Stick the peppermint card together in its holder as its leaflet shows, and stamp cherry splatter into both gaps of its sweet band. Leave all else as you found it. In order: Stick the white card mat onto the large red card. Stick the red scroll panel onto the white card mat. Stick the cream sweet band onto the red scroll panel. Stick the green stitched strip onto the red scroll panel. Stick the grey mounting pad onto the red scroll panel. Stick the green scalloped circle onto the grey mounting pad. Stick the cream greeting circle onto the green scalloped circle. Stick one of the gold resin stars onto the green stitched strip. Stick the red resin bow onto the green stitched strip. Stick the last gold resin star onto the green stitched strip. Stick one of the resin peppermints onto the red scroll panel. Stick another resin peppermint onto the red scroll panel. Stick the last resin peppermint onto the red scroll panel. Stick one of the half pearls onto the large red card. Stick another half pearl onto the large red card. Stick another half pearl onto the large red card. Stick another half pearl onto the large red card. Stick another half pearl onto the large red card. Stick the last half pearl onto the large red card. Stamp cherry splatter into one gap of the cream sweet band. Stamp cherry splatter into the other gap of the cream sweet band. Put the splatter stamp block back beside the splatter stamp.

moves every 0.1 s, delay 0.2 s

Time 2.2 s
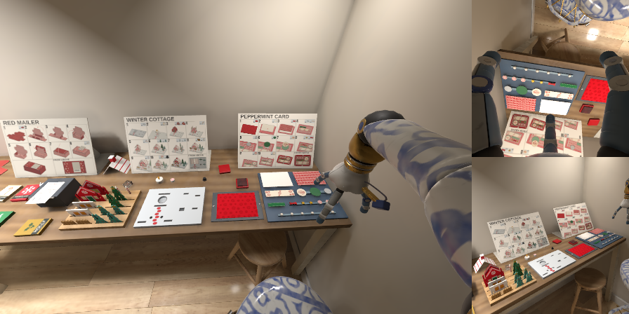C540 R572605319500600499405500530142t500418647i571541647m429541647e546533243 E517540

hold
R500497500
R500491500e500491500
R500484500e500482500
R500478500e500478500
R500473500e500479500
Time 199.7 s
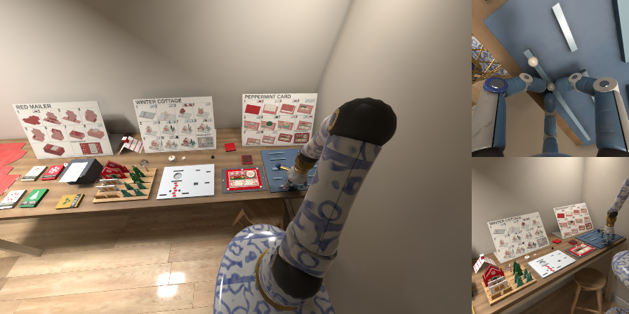C549 R567676353499600505582498557014t500486633i513508632m487507633e555546306 E495549

Rt500504500i500499500m504497500
Rt500499500m505497500
Rt500502498i497498497m503499497
Rt500503497i494497496m505497495
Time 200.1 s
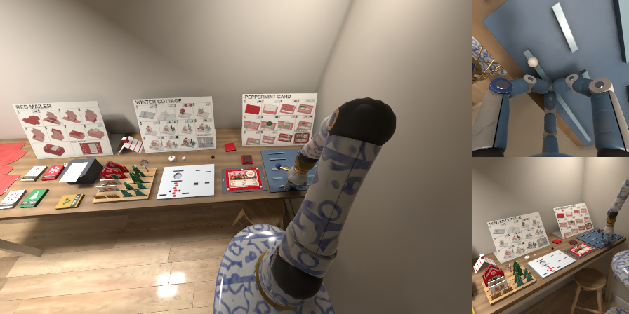C549 R567676353500600505582497557006t500490633i510506633m491505633e555546306 E495549

Rm503498496
Rt500503498i495498497m503498497
R500499500
R499495500i496497498
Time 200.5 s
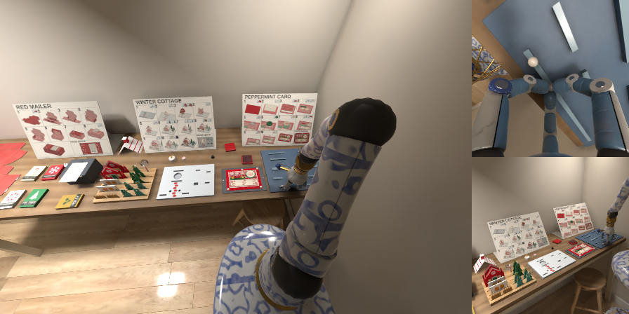C549 R567676353499600505582497557006t500489633i511506633m491505633e555546306 E495549

R497490501
R487486504499497500500
R475485508499493500500
R461489512499491500500
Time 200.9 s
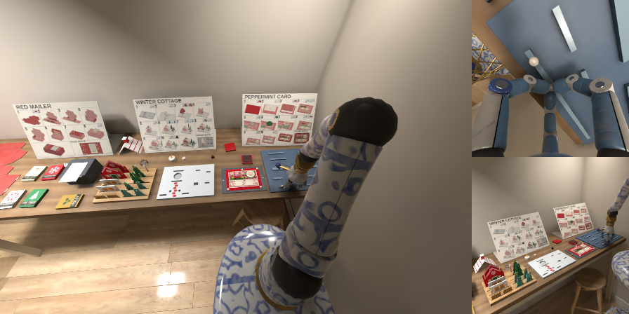C549 R566674353500600505582497557006t500489633i510506633m491505633e554545305 E495549

R452494515499490500500
R447498517499489500500
R446499517499489500500
R446500516499489500500
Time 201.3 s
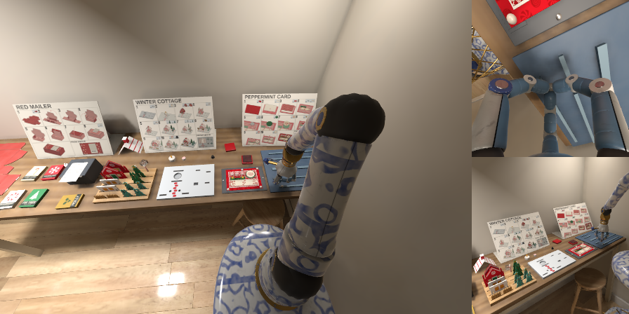C549 R551669357499600504575498566006t500489633i511506633m491505633e546543305 E495549

R446500517500489500500
R446500517500489500500
R446500516499490500500e482511514
R447500516499490500500
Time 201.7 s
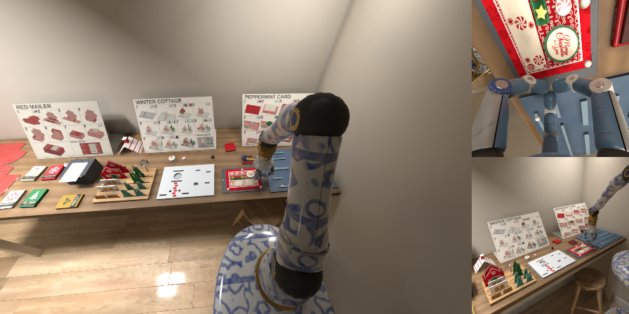C549 R527669365500600502562498578006t500489633i511506633m491505633e536546310 E495549

R447502517500489501500
R448506516500489501500
R454510514500489500500
R466513510500490500500i495497496m504499497
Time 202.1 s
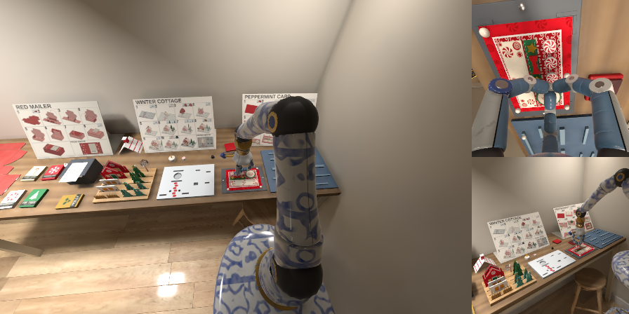C549 R504670372500600501549500587006t500489633i511506633m491505633e527551317 E495549

R479513506500493501500i495496496m505499497
R490508504500496501500i494496496
Rt500502499i496497497m503499498
hold
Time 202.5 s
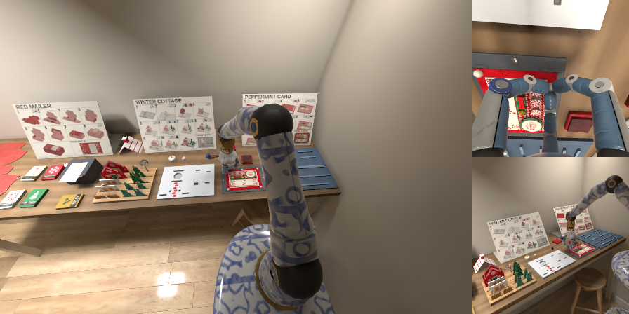C549 R489675377500600499536501593006t500489633i511506633m491505633e520559323 E495549

hold
R500502499
R500505499
R500506500
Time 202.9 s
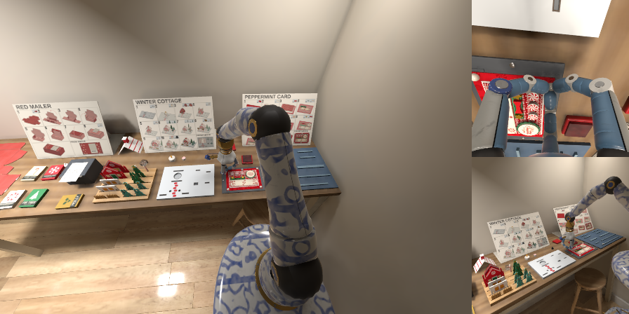C549 R488675377500600499535501594006t500489633i511506633m491505633e519560324 E495549

R500505500
R500503500
Ri496498497m502499499
Rt500501499i499499499m501500499
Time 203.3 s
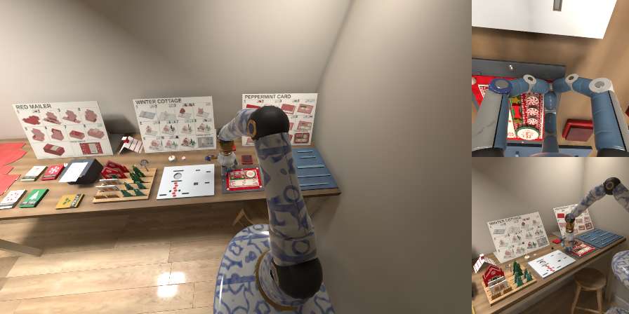C549 R488678377500600499535501594006t500489633i511506633m491505633e519561325 E495549

R500500500t500499500i501500500m499500500
Rt500498500i501501500m499501500
Rt500497500i502501500m498501500
Rt500496500i503502500m497502500
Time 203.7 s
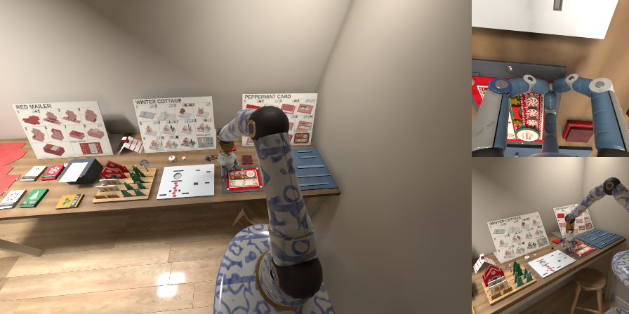C549 R488678377500600499535501594007t500489633i511506633m491505632e519561325 E495549

Ri502501500m497502500
Rt500499500
R500499500
R500497500
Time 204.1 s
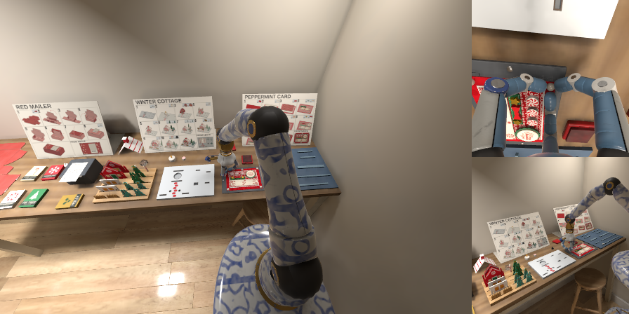C549 R488678377500600499535501594013t500485633i513507633m488507632e519561325 E495549

R500495500i500500499
R500496500
R500498500
hold
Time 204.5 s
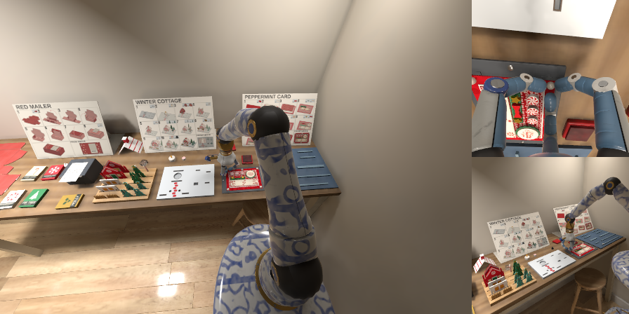C549 R488677377500600500535501594014t500485633i513507633m487507633e519561324 E495549

hold
R500498500
R500497500t500503500i498499500m502499500
R500498499t500505500i496498500m504498500
R499500499t500505500
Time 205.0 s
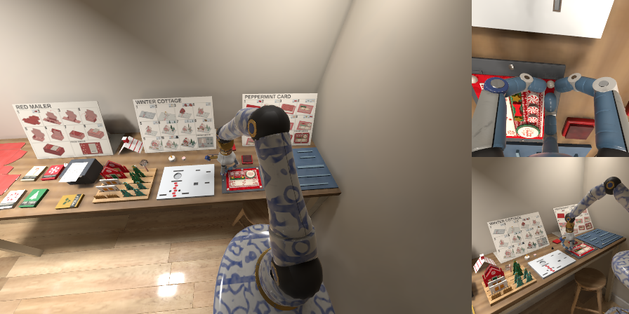C549 R487676377500600500535501594014t500485633i513507632m487507633e519560324 E495549

R499503499t500505500i496498500m504497500
R500505500t500505500i496498500m504497500
R501505500t500505500i496498500m504497500
R500504500i496498500m505498500
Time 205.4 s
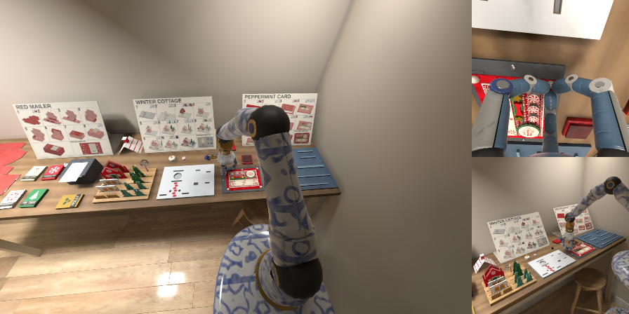C549 R487676377500600500535501594005t500491633i510505632m491505633e519560324 E495549

Rt500504498i496497497m505497497
R500505500t500511492i486492488m514492488
Rt500517485i479487478m522487478
Rt500519484i478487477m524486475
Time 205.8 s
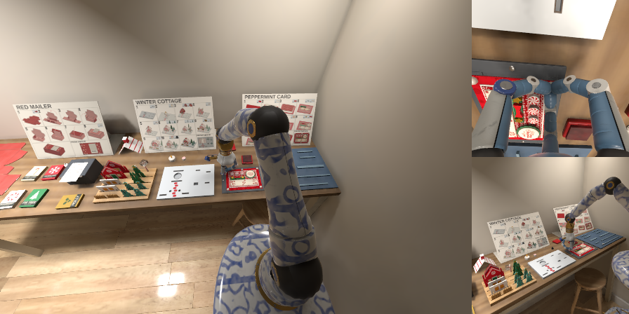C549 R487677377499600500535500594000t500493633i508505633m492505633e518561325 E495549

Rt500517486m522487477
R500502501
R500498501
R501492501i479487478m521487478
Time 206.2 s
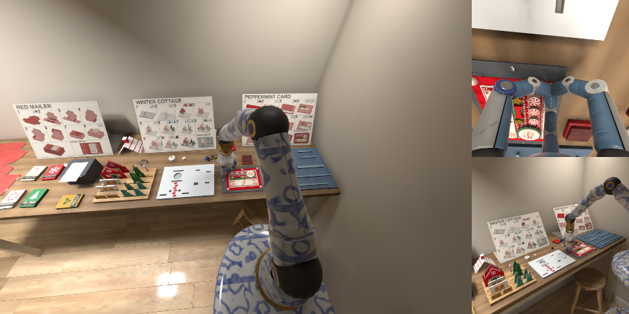C549 R487677377500600500535501594000t500495631i506504631m494504631e518561325 E495549

R504485499500503500500t500511491i485491486m515490485
R510482496500507500500t500498498i498498496m502498496
R524485491501509500500t500489502i508504501m492504501
R538490486501510500500t500489502i509505502m491505502
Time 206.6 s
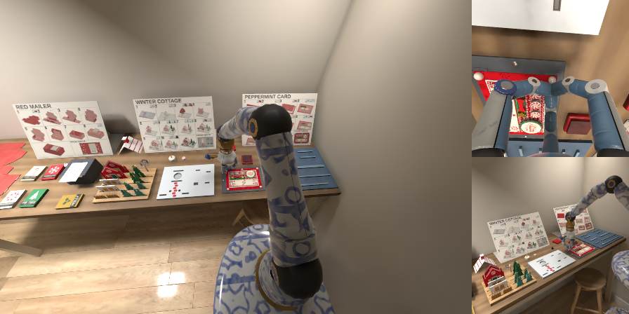C549 R489673376500600500538500592000t500495631i506504631m494504631e519559323 E495549

R546494483500511500500t500492501m493504502
R549498483500511500500t500497500
R550499482500510500500
R550499482500511500500
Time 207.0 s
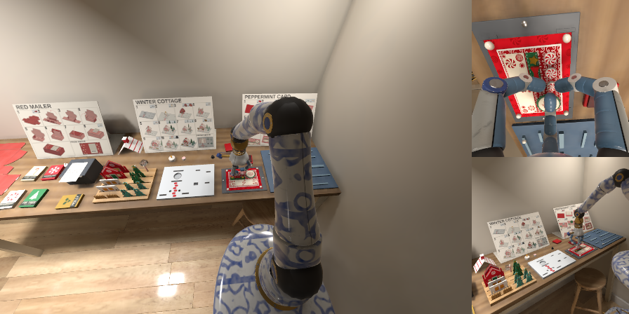C549 R505669370499600501552499585016t500483633i514508633m486508633e526551316 E495549

R550500482500511500500
R549500482501511500500
R550500482501511500500
R549501482500510500500
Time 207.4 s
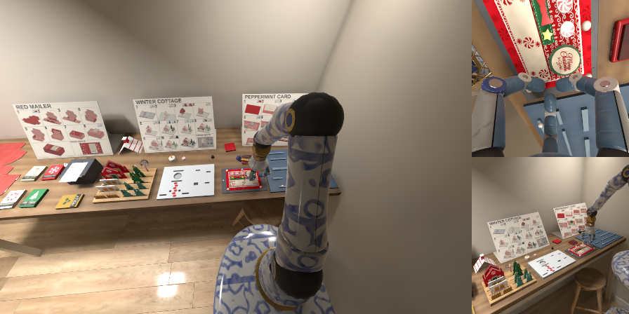C549 R527669362499600503565499576018t500483633i514508633m486508633e535545310 E495549

R547502483500510499500
R543503484500511499500e519498492
R533504488500510500500e516500496
R523505492500508500500e510501499
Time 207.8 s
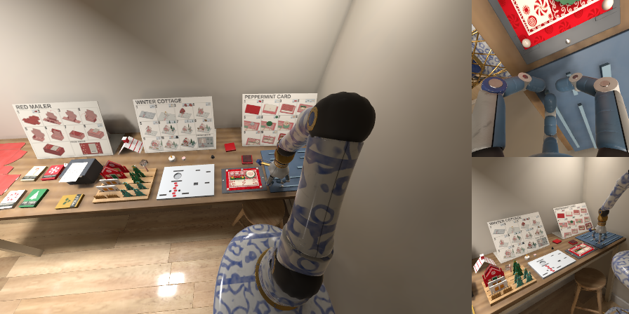C549 R548670355499600504577498564018t500483633i515508633m486508633e543542304 E495549

R511503496
hold
R500500500
hold
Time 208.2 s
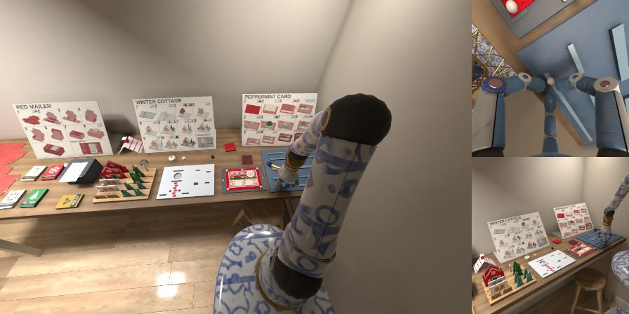C549 R556672352499600504582498557018t500483633i515508633m486508633e549542303 E495549

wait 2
R500504500501500500500
R500509499
R501510499
R500508500t500503500i497498500m503499500
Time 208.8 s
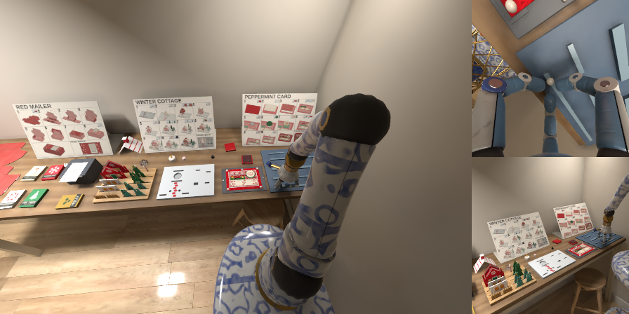C549 R556672352500600505582498557018t500483633i515508633m486508633e549543304 E495549

R500505500t500505500i495497500m505497500
R500503500t500505500
Rt500505500i495497500m505497500
Rt500505500i499500500m505497500
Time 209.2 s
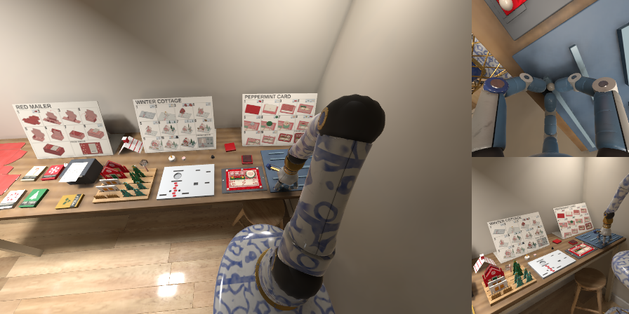C549 R556676352500600505582498557013t500486633i512507633m488507633e549544306 E495549

Rt500502500m501500500
Rt500501498i496498497m503498497
Rt500503497i494496496m505497495
Rt500502498i495497497m504497497
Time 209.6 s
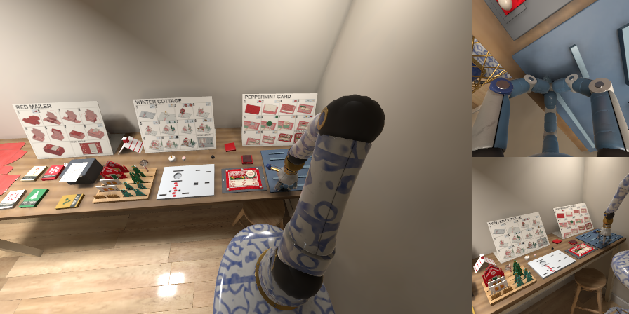C549 R556676352500600505582498557006t500490634i511506634m491506634e549544306 E495549

Rm504498497
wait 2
R500497499
R499494499
R497491500501495500500
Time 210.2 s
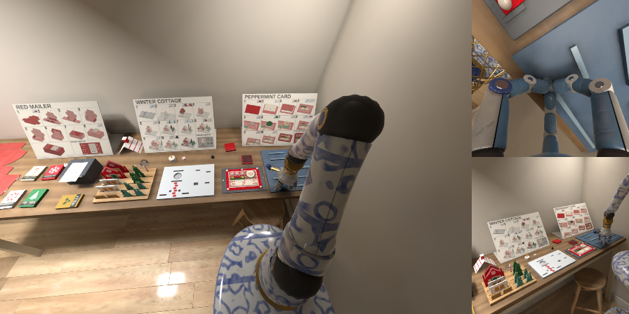C549 R556676352500600505582498557006t500489633i510506633m491505633e549544306 E495549

R494489500501489499500
R487488500501485499500
R478490499501483499500
R470493499501482498500
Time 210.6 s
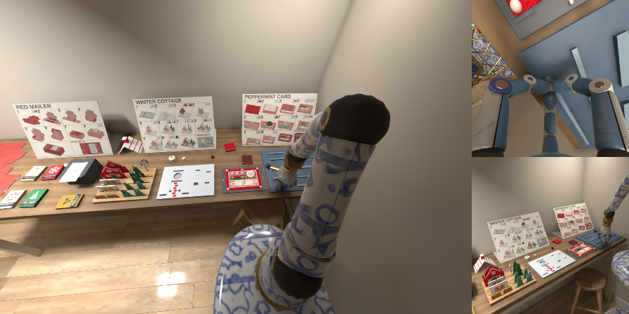C549 R555673351500600506577496563006t500489633i510506633m491505633e548542303 E495549

R465496499502481498500
R463498499502481499500
R462499498501482499500
R462500499501482499500
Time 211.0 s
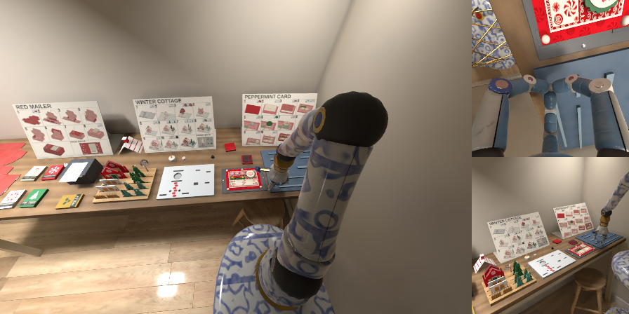C549 R543669351501600508557493582006t500489633i510506633m491505633e543540300 E495549

R462502499502482499500
R464504499502482499500
R465505498501482499500
R469508499501481499500
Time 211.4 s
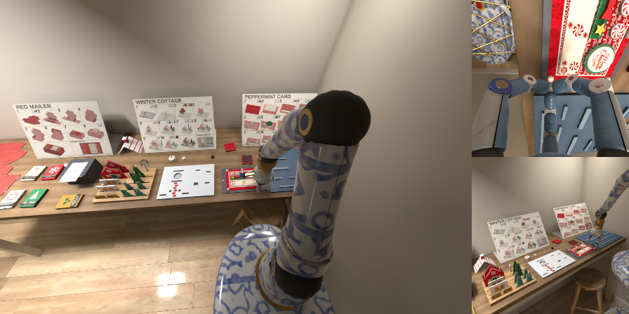C549 R526670351500599511532490594006t500489633i510506633m491505633e536539300 E495549

R476510499502482498500
R483509499502484499500
R489507499501487499500
R495504500501493500500
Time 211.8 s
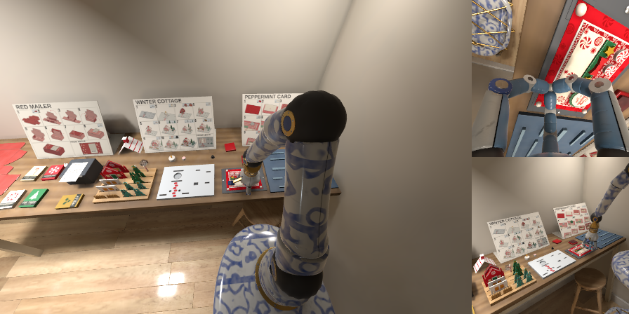C549 R513673350500599513505487599006t500489633i510506633m491505633e530541303 E495549

hold
R501500499500499500500
hold
R500500500
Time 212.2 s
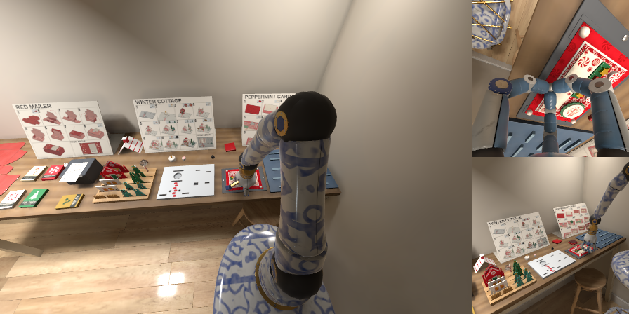C549 R510675350498599514493486599006t500489633i510506633m491505633e529542305 E495549

hold
R500503501
R501505501499501499500
R501506500
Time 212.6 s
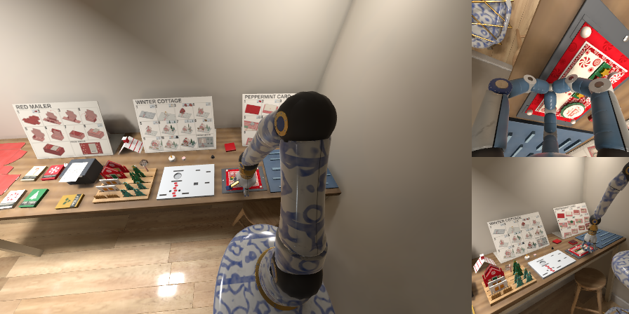C549 R510675350498599514492486599006t500489633i510506633m491505633e529542305 E495549

R500505500500500500500
R500503500
R500502500t500501499i497498498m503499498
Ri499499499m501500499
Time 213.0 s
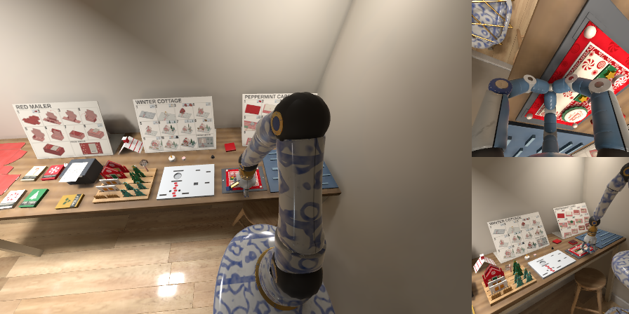C549 R510678350499599513492487599006t500489633i510506633m491505633e528544307 E495549

Rt500499500i501500500m499500500
Ri501501500m499501500
Rt500497500i502502500m498501500
Rt500496500i503502500m496502500
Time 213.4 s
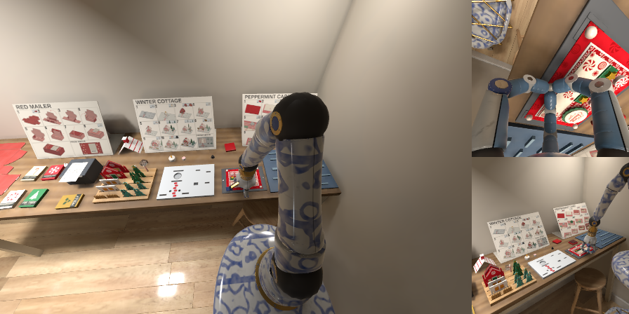C549 R510678350499599513492487599007t500489633i511506633m490505633e527544308 E495549

Rt500497500
Rm498501500
R500499500
R500497500
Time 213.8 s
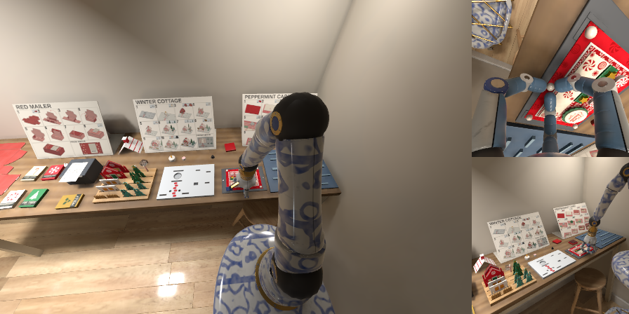C549 R510678350499599513492487599014t500485633i513508633m487507633e527544308 E495549

R500496500
R500497500
hold
hold
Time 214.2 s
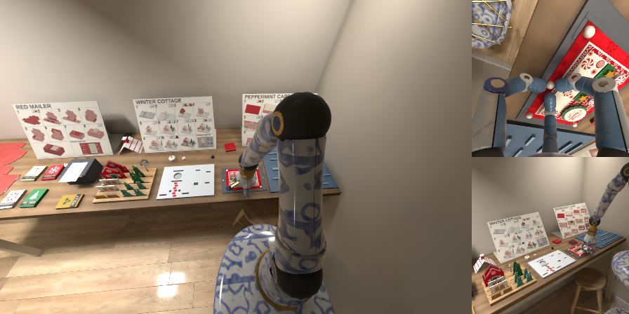C549 R510677350499599513492487599015t500485633i514508633m487507633e528543307 E495549

R501498501492500499500
R500497501486500499500t500503500i497498500m503499500
R500498501489500500500t500505500i495497500m505497500
R500500499t500505500
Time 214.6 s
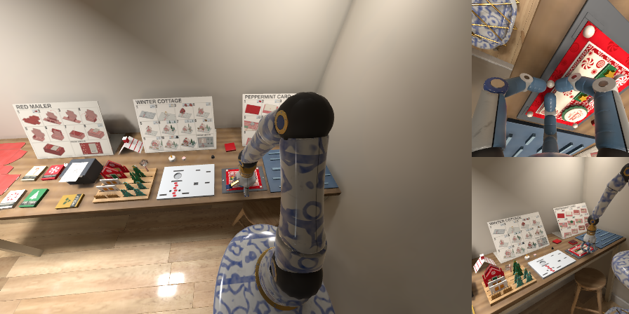C549 R510676350500600506492494600015t500485633i514508633m487507633e530544308 E495549

R500503499t500505500i495497499m505497499
R500505500t500505500i495497499m505497499
R500505500t500505500i495497500m505498500
R500505499t500502499i497499499m503499499
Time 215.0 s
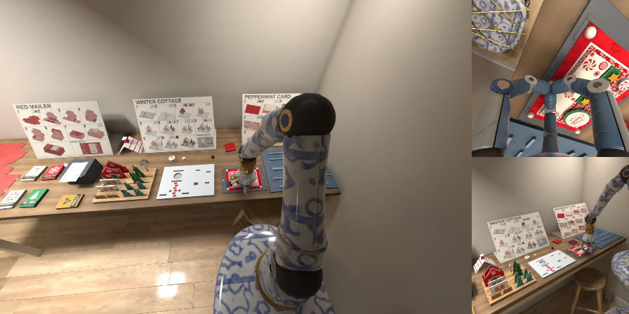C549 R510677350500600499492501600002t500491633i508504633m492504633e533546311 E495549

Rt500509493i488494491m512493490
Rt500515487i480489481m520489481
Rt500519484i477487476m524486475
Rt500518486i478487478m523487477
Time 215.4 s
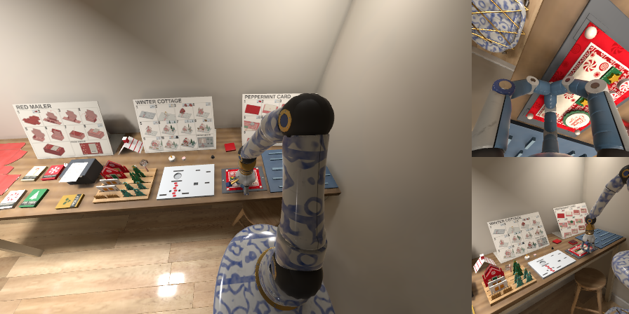C549 R510677350500600499492501600000t500493632i505503631m494504632e532546312 E495549

R500503500t500517486
R500498501
R500493500500501500500m522487478
R500490500500505500500t500508492i487493486m513493486
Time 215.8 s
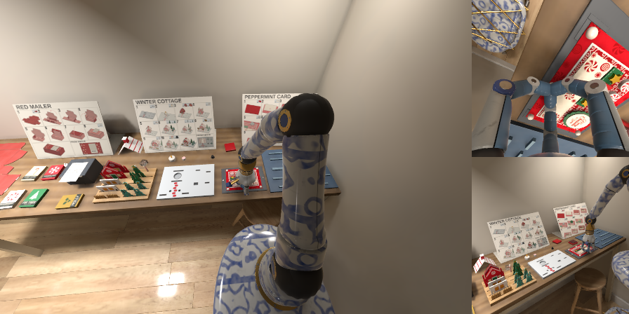C549 R510677350500600499492501600000t500494631i505503631m494503631e532547312 E495549

R500490500500510500500t500491499i506503497m494503497e502495494
R500488500500513500500t500481500i520511501m480512501e501494493
R500484500500516500500t500479503i521512503m479512503e499492489
R500481500500517500500t500483502e498491486
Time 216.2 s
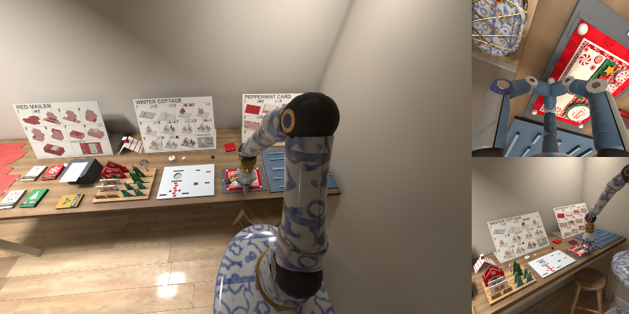C549 R510674350500600499503501600003t500490630i507504629m492504629e533545309 E495549

R500478500500516500500m493504501e499491483
R500475500499516500500
R500473500499517500500i501501500
R500475500500517499500
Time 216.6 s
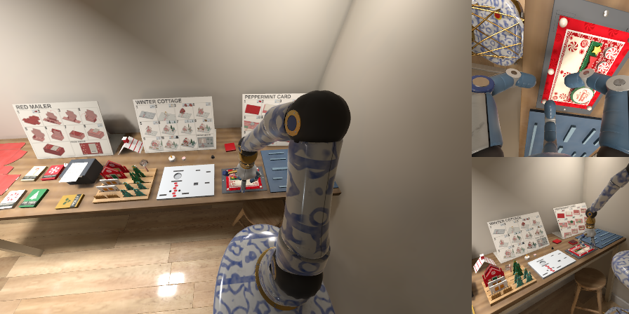C549 R510665350500600500527500596045t500469633i526515633m474515633e532541303 E495549

R500477500500517499500
R500481500499516500500
R500484501499516500500
R500488501500515500500
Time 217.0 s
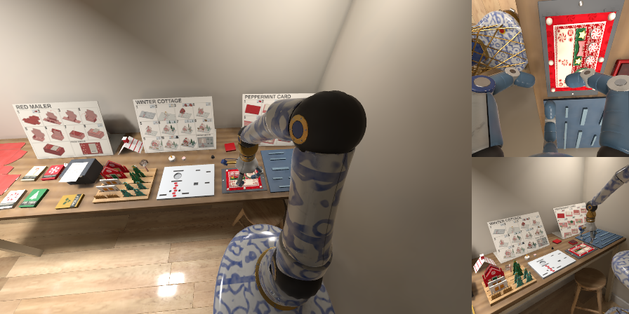C549 R510654350500600499551500586046t500468633i527515633m473515633e532537295 E495549

R500492500500512500500
R500496499500506500500
hold
hold
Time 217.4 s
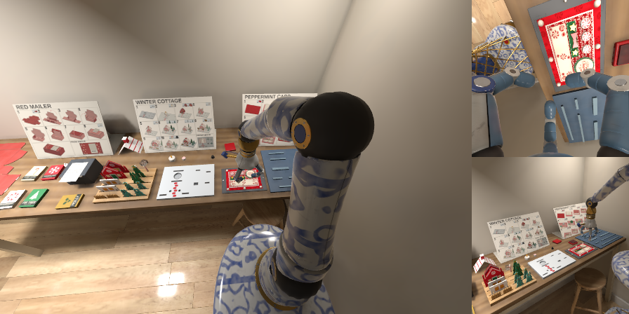C549 R510649350500600499567501574047t500468633i527515633m473515633e531535291 E495549

hold
B500504501
B501511501
R499500500 B502518500
B503525499
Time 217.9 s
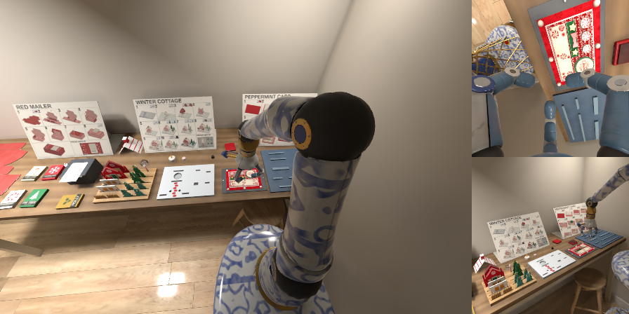C549 R510649350500600499567501574047t500468633i527515633m473515633e531535291 E495549

B503531499
B503537499
B504542500
B505547500
